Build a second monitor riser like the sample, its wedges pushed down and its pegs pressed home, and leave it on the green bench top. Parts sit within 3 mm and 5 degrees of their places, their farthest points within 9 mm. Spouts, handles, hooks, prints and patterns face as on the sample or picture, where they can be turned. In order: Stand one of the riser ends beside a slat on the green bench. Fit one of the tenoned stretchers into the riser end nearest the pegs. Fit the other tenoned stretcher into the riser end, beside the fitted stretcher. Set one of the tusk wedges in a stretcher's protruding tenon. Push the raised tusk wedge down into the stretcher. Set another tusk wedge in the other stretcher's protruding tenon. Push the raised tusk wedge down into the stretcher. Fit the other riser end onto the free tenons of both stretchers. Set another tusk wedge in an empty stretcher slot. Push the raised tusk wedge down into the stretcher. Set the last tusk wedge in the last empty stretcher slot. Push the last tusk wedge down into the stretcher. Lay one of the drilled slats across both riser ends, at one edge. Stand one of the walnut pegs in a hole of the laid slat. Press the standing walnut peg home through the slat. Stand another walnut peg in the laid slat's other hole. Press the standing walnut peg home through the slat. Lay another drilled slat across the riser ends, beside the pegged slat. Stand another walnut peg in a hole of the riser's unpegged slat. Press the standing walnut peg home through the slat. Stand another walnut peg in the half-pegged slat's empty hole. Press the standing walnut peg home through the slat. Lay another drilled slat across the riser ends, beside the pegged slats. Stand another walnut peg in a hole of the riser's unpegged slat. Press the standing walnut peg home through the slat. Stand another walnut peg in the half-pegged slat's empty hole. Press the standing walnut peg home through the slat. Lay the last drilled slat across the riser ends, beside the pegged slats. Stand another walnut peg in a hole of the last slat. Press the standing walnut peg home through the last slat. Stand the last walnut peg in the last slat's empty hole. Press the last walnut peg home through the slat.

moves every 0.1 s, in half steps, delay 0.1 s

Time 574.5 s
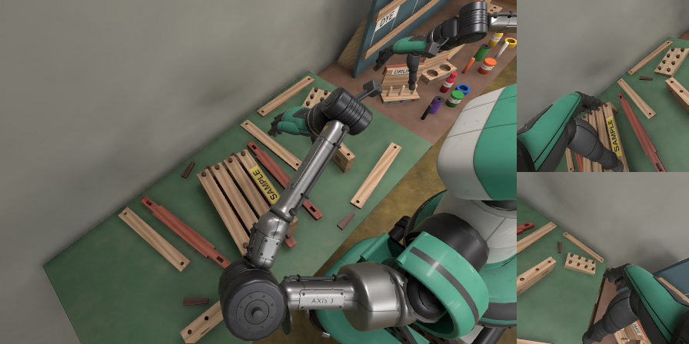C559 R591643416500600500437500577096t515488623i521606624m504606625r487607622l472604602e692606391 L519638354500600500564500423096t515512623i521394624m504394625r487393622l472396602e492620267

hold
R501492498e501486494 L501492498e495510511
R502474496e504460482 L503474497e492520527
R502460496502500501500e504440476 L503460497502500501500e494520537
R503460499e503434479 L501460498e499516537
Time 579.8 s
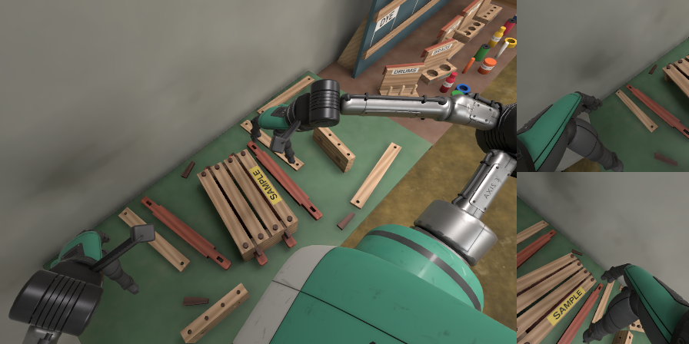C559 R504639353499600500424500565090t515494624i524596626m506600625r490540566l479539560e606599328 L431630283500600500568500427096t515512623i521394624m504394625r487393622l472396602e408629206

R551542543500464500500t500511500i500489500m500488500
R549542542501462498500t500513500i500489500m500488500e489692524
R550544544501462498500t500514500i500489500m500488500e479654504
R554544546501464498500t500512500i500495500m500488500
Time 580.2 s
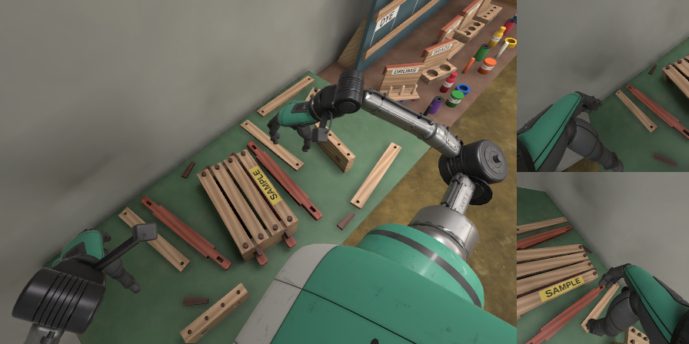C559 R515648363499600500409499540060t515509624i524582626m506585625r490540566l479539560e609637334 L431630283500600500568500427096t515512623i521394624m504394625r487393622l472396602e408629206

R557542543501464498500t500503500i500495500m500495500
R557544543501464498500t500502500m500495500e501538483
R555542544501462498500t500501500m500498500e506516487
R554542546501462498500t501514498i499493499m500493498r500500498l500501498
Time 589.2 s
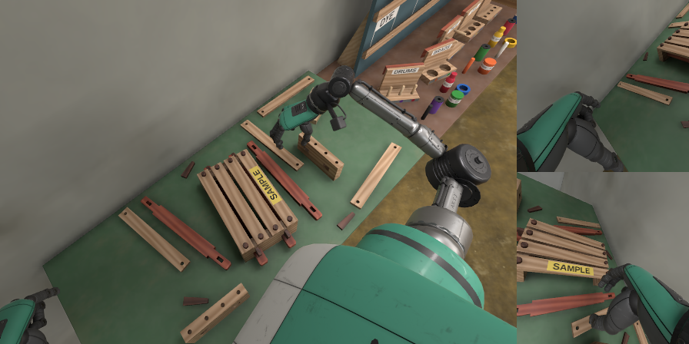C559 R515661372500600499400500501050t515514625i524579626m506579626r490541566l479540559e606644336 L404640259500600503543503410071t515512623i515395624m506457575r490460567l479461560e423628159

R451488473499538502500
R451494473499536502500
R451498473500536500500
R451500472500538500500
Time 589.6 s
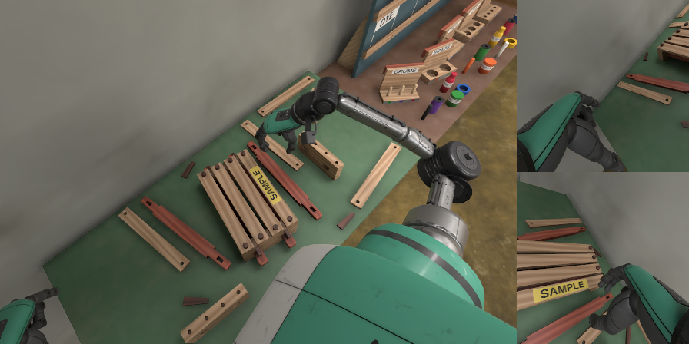C559 R504659366500600498404501529050t515514625i524579626m506579626r490541566l479540559e602644338 L404640259500600503543503410071t515512623i515395624m506457575r490460567l479461560e423628159

R451498472500538500500
R451498472499538502500
R451498472501538503500
R451500472502538501500
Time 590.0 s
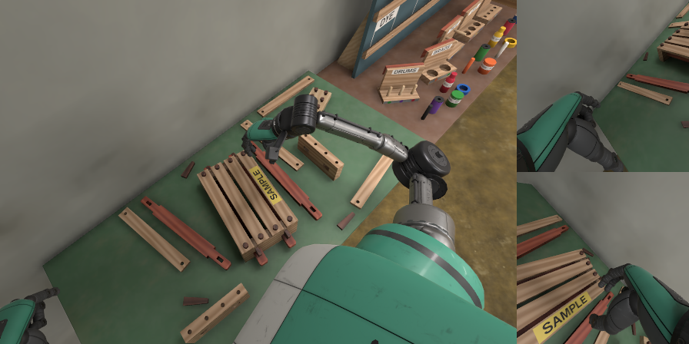C559 R493659360500600498416501555050t515514625i524579626m506579626r490541566l479540559e591650343 L404640259500600503543503410071t515512623i515395624m506457575r490460567l479461560e423628159

R451498472500536500500
R451498472500536500500
R451500473500538500500
R451500472500538500500e421494511
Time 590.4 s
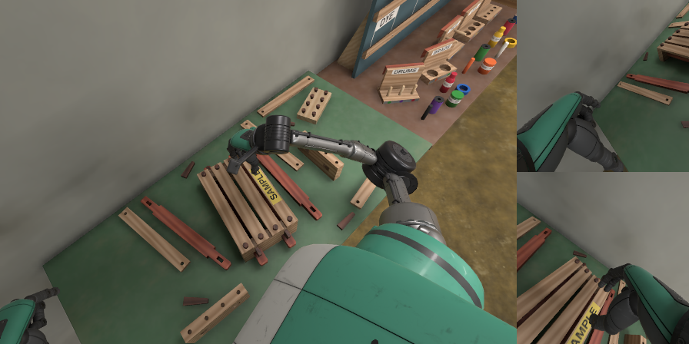C559 R482659354499600499435500576050t515514625i524579626m506579626r490541566l479540559e574654347 L404640259500600503543503410071t515512623i515395624m506457575r490460567l479461560e423628159

R451500472500536500500e427476511
R451500472500536500500e431464508
R451500472500536500500e430460504
R451500472500536500500e431452502
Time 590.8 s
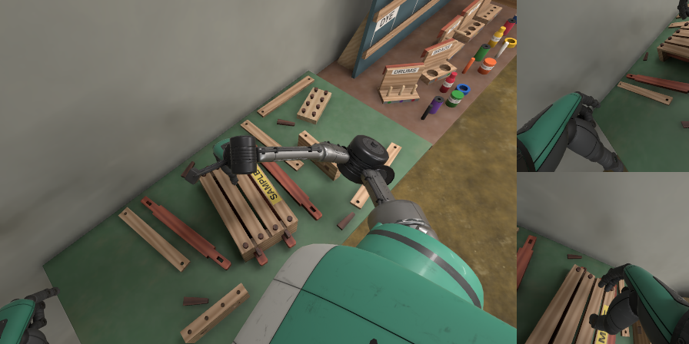C559 R472659348500600499459500591050t515514625i524579626m506579626r490541566l479540559e557650349 L404640259500600503543503410071t515512623i515395624m506457575r490460567l479461560e423628159

R451504472498536499500e436436502
R451506473498536499500e440424497
R451510473500536500500e440428488
R451516472500538500500e435440480
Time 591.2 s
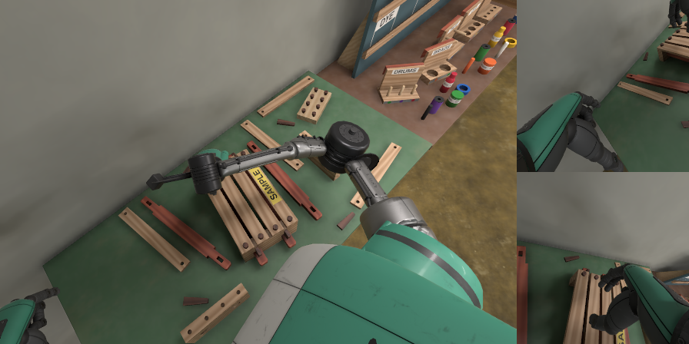C559 R461660342500600499485501599050t515514625i524579626m506579626r490541566l479540559e543637349 L404640259500600503543503410071t515512623i515395624m506457575r490460567l479461560e423628159

R454524471500538500500e433454472
R453532472500536500500e433468468
R451544472499536502500e431484463
R451556472499536502500e429500457
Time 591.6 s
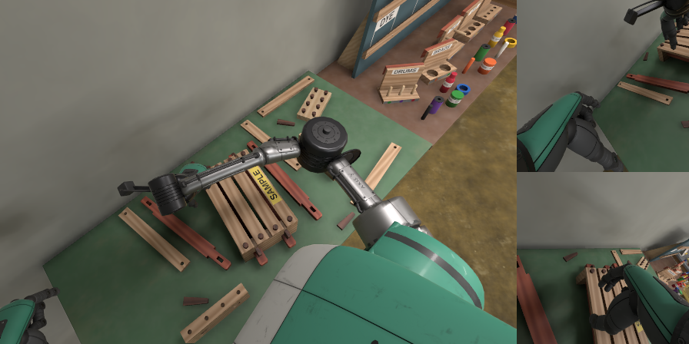C559 R452665337500600500510500600050t515514625i524579626m506579626r490541566l479540559e528626343 L404640259500600503543503410071t515512623i515395624m506457575r490460567l479461560e423628159

R451564472500536500500e431500449
R451574472500536500500e429508442
R451578472500538500500e432528437
R455578473500536500500
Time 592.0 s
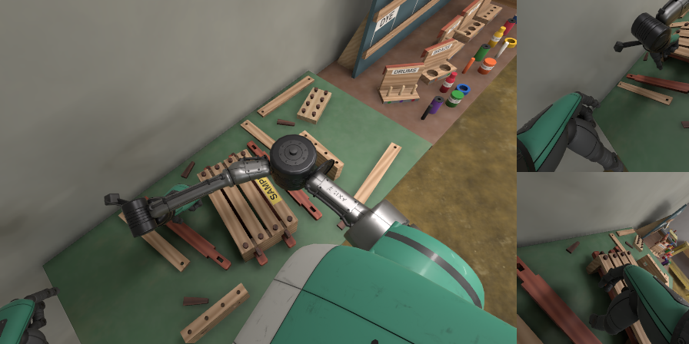C559 R439681330500600500540500591050t515514625i524579626m506579626r490541566l479540559e512627332 L404640259500600503543503410071t515512623i515395624m506457575r490460567l479461560e423627159

R460568476500530500500
R469552482502524501500
R483530490502514501500 L503498499
hold
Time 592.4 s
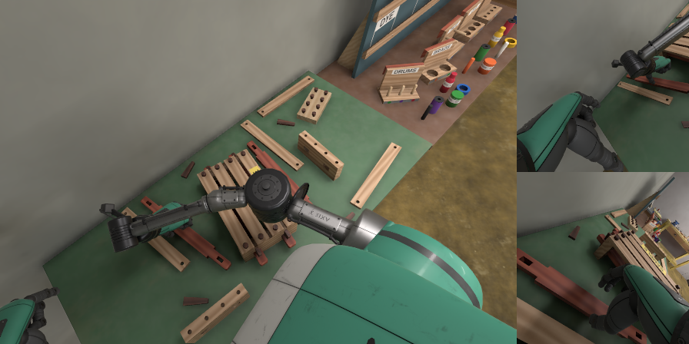C559 R431694325501600500559500581050t515514625i524579626m506579626r490541566l479540559e500636318 L404640259500600503543503410071t515512623i515395624m506457575r490460567l479461560e422628159

R502500501499500502500
hold
hold
R500498500
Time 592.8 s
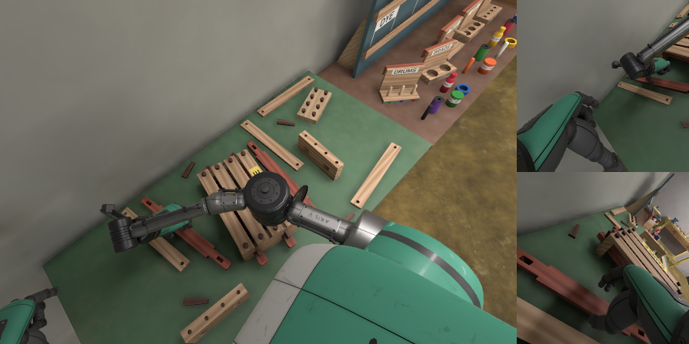C559 R431695325500600500560500580050t515514625i524579626m506579626r490541566l479540559e499637316 L405640259500600503543503410071t515512623i515395624m506457575r490460567l479461560e423628159

hold
R500498500
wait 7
R500516500
R499534502
R502540501
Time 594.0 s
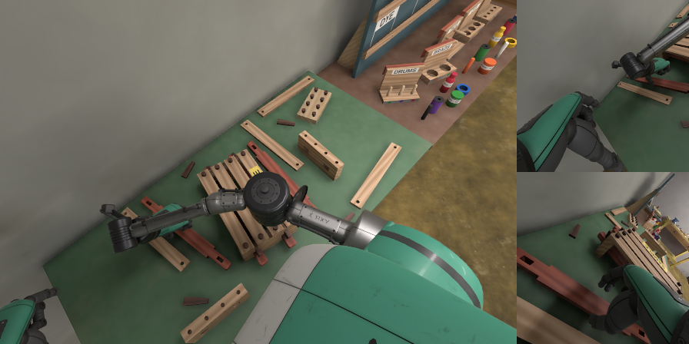C559 R431696325500600500559500580050t515514625i524579626m506579626r490541566l479540559e499637316 L405640259500600503543503410071t515512623i515395624m506457575r490460567l479461560e423628159

R502536501t500505500i500497500m500497500
R500524500t500507500i500495500m500495500
R500514500i500495500m500494500
Rt500505500i500494500m500494500
